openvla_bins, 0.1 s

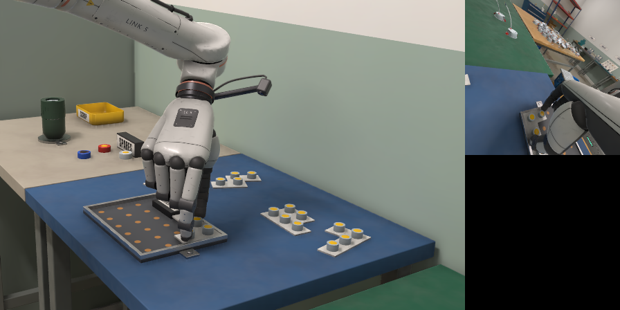R -64 104 1070, -3 95 30, -20 28 -94, 42, tips 20 24 177, 21 111 178, 9 63 92, -14 60 81, -31 59 74. Base. Camera 449, 4 -96 -29

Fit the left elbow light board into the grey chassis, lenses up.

128 128 128 128 128 128 79 127 127 128 128 130 128 128 128 128 128 128 128 128 128 128 128 128 128
